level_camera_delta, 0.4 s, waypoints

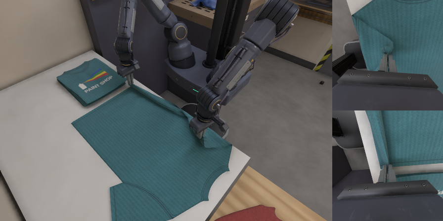R -196 702 831, 0 100 0, -69 0 -72, 4. L 152 693 472, 0 100 0, -82 0 -58, 3. Base. Camera 756, 0 75 66, 100 0 0

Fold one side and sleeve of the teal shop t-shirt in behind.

R490506491501500500496 L468507467499516501497 B500500500
